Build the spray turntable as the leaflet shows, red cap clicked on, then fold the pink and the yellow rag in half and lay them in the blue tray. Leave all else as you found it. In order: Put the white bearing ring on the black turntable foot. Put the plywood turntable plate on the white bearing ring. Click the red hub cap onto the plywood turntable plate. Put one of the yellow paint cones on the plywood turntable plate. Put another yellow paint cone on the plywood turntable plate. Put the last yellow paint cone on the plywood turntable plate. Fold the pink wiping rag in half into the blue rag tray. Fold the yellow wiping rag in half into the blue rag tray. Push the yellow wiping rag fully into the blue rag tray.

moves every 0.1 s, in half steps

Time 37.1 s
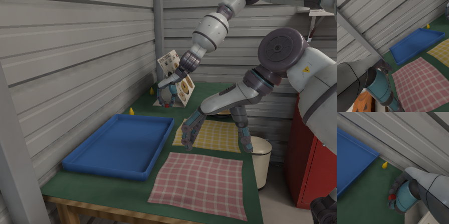C523 R494601533499600500405499531017t521538653i530575655m506575654e595469555 L526572376500600500597500476119t522514652i530370654m506370654e611564283

R565440497501480498500t501510498
R586464497498476499500t501512497i499491497m501497499
R598490496499476497500t502514497m501496499
R597492498499476497500t502514496i500490497
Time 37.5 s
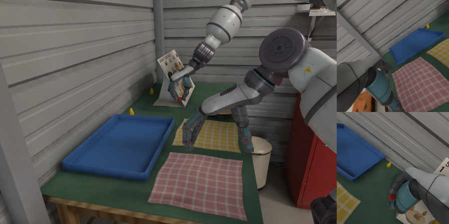C523 R512594532499600501401499514017t521538653i530575654m506576654e612462565 L526572377500600500597500476119t522514652i530370654m506370654e612564283

R598492496499476497500
R600492496498474499500
R600492496498474499500e586490534
R600492496499476497500e577476522
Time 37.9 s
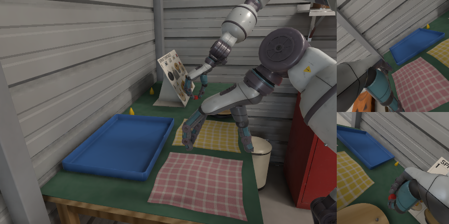C523 R531592531499600501400499498017t521539653i531575655m506576654e632461574 L526572376500600500597500476119t522514652i530370654m506370654e612564283

R598492496499476497500e563462509
R602494497499476497500e562454504
R591482497499484497500e563458505
R589494501500494496500e558476507
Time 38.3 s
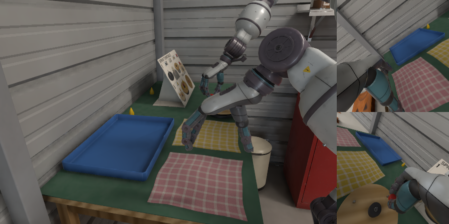C523 R551591530499600500402499483017t521539653i531575655m506576654e647456577 L526572376500600500597500476119t522514652i530370654m506370654e611564283

R569496499e553488506
R548498499e537492504
R525502500
hold
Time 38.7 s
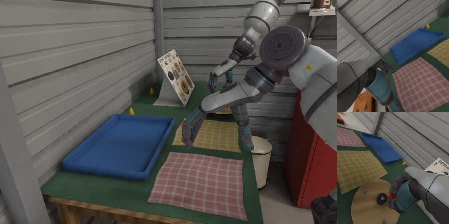C523 R562589529499600500402499482017t521539653i531575655m506576654e657455578 L526571377499600500597501476119t522514652i530370654m506370654e611563283

Rt502511497i499491497
Rt502509498i499493498m500497499
hold
hold
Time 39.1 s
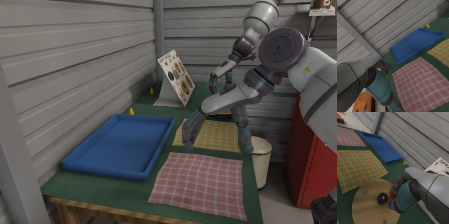C523 R562590529500600500402500482017t522538653i530576655m506576654e656454578 L526572376500600500597500476119t522514652i530370654m506370654e612564283

R502500501
R502500501
hold
hold
R502502483
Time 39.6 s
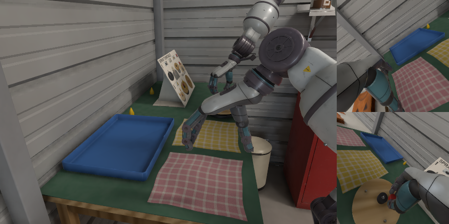C523 R562590530500600500402500482017t522538653i530576655m506575654e656454578 L526572376500600500597500476119t522514652i530370654m506370654e612564283

R506502469
R506506472
R503510481
R501514489
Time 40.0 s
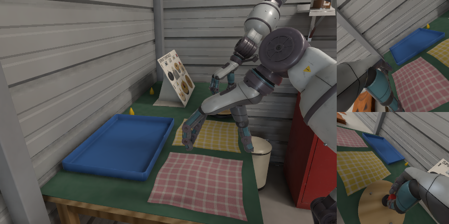C523 R563591524500600500402500482017t522538653i530576655m506575654e656458579 L526572376500600500597500476119t522514652i530370654m506370654e612564283

R501512498
R499508502
hold
hold
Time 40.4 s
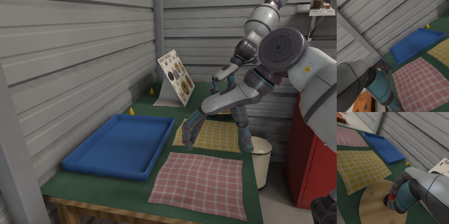C523 R563593524500600500402500482017t522538653i530576655m506575654e656460580 L526572376500600500597500476119t522514652i530370654m506370654e612564283

hold
hold
hold
hold
R498500499
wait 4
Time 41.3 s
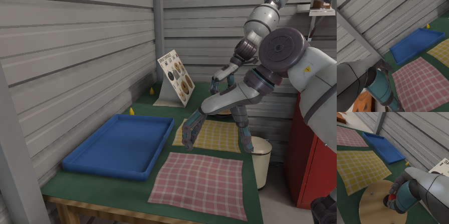C523 R563593524500600500402500482017t522538653i530576655m506575654e656461580 L526572376500600500597500476119t522514652i530370654m506370654e612564283

R503504499t500509498
R503508499
R500510500
R499508502
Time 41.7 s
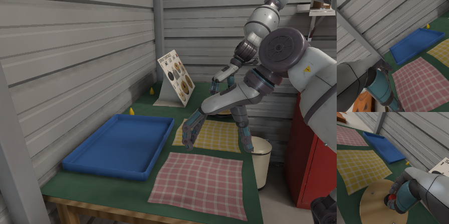C523 R563594524500600500402500482018t521538653i530575655m506575654e656462580 L526572376500600500597500476119t522514652i530370654m506370654e612564283

R500510500
R500510500
R500510500
R500512500t502511497i499492497m500497498
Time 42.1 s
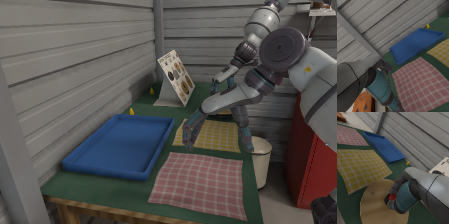C523 R563595524500600500402500482017t521537653i530575654m506575654e656464581 L526572376500600500597500476119t522514652i530370654m506370654e612564283

R500514500t502513497i499491497
Rt502515496i499491497m500496499
hold
R501508503m500497499
R501506503t503515496
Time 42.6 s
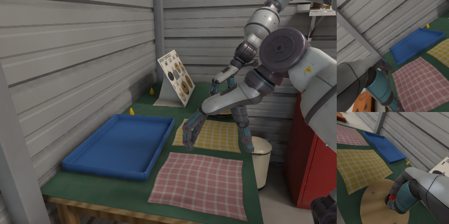C523 R563596523500600500402500482017t521537653i529574654m506574653e657465581 L526572376500600500597500476119t522514652i530370654m506370654e612564283

R499502502
R499498502
R499498502
hold
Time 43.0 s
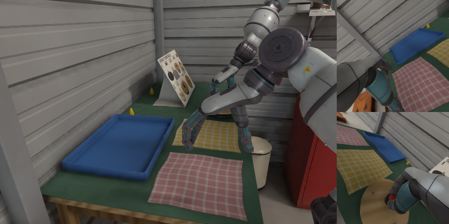C523 R563595524500600500402500482017t521537653i529574654m505574653e656464581 L526572376500600500597500476119t522514652i530370654m506370654e612564283

hold
Rt501508499i500496499m500499500
Rt499500500i500499500m500499500
Rt500499500i500501500m500501500
hold
Rt500500499i500501500m500501500
Rt500499500i500501500m500502500
Rt500496500i500505500m500505500
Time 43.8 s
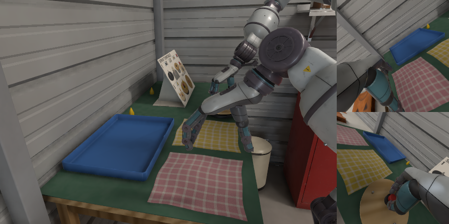C523 R563595524500600500402500482022t521534653i530577654m505577653e656464581 L526572376500600500597500476119t522514652i530370654m506370654e612564283

Rt500493500i500510500m500508501
Rt500496500m500507501
Ri500504500
Rt500501500m500502500
hold
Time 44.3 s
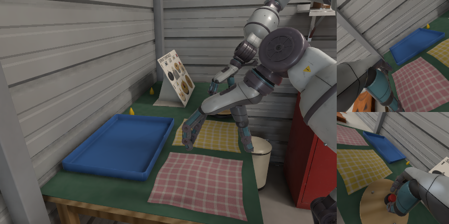C523 R563595524500600500402500482035t521530653i530586654m505585654e656464581 L526572376500600500597500476119t522514652i530370654m506370654e612564283

hold
hold
R503476504t500497500i500503500m501504500
R504454509500502500500t500495500i500505500m501506500e501436482
R515444531500514500500e511414476
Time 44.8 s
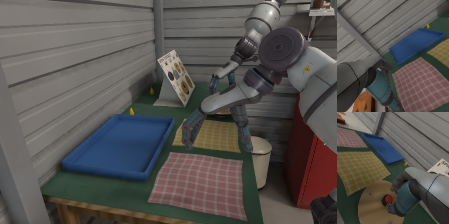C523 R564589525500600500401500484042t521527653i530589654m506590654e657457579 L526572377500600500597500476119t522514652i530370654m506370654e611564283

R531452556500526500500m500502500e533420477
R540464577500534500500
R549490586501538498500
R546498591500538500500
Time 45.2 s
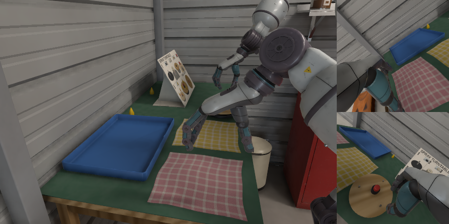C523 R573583541500600500400500509045t521525653i530590654m506591654e667445575 L526572376500600500597500476119t522514652i530370654m506370654e611564283

R544500590500538500500
R545500588501538498500
R545500588503538499500
R544508586503538499500e528490495
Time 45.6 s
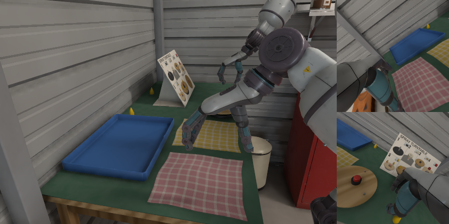C523 R582583560499600499407500536045t521525653i530590654m506591654e678442574 L526572376500600500597500476119t522514652i530370654m506370654e611564283

R543522583501536498500e519500499
R540538577501528498500e515518506
R534550567501518498500e512532511
R525546550e507532513
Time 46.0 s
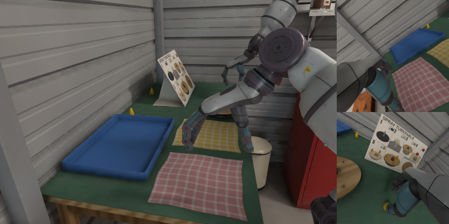C523 R590591576500600499415501552045t521525653i530590654m506591654e682445575 L526572376500600500597500476119t522514652i530370654m506370654e611564283

R517536532e506526510
R507518515e502516505
R503508504e499506502
Re498500499
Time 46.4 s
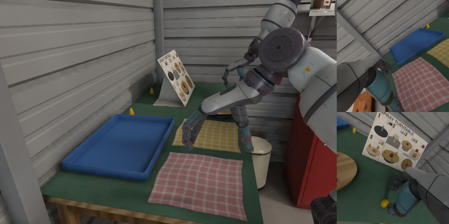C523 R592595579500600499415500552045t521525653i530590654m506591654e683449576 L526572376500600500597500476119t522514652i530370654m506370654e611564283

hold
R500504500
R500524500
R500548500
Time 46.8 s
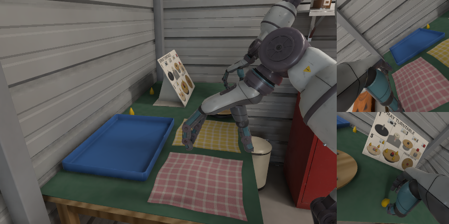C523 R592598578500600500415501552045t521525653i530590654m506591654e683451577 L526572376500600500597500476119t522514652i530370654m506370654e611564283

R500566500
R499568502
R500552500502502501500
R501532498
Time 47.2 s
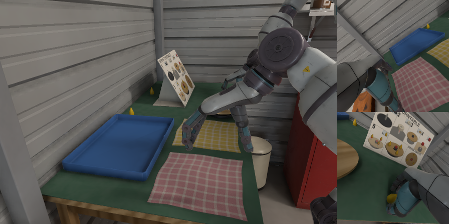C523 R592611579500600500415500553045t521525653i530590654m506591654e681463581 L526572377500600500597500476119t522514652i530370654m506370654e611564283

R501514498
hold
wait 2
Rt500503500i500499500m500499500
Rt500506500i500495500m500495500
